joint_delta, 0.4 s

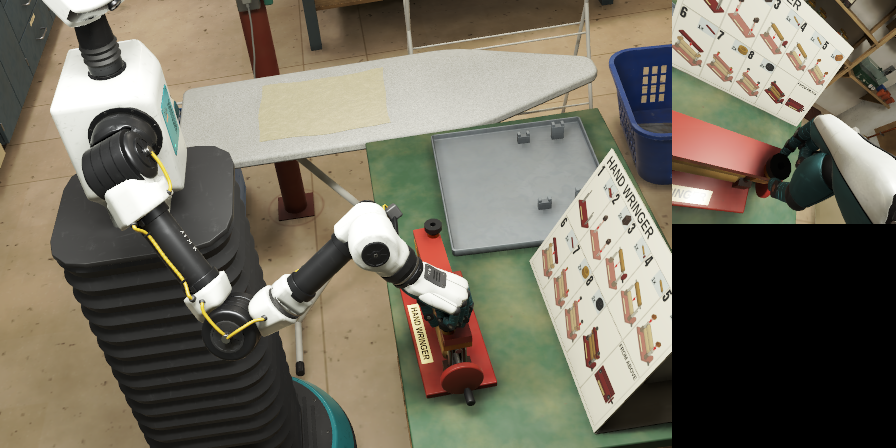R joints 23 28 107 19 -93 17, 512 -380 178, -1 0 -100, 98 -22 0, 16, tips 15 26 124, 15 70 125, 7 44 68, -9 41 60, -21 40 55. Torso joints 445. Base. Camera 405 -1348 1291, -4 75 -66, 99 -7 -14

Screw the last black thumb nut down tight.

R500500500500500500503t486499500i513501500m500500505r500500503l500500503 B500500500
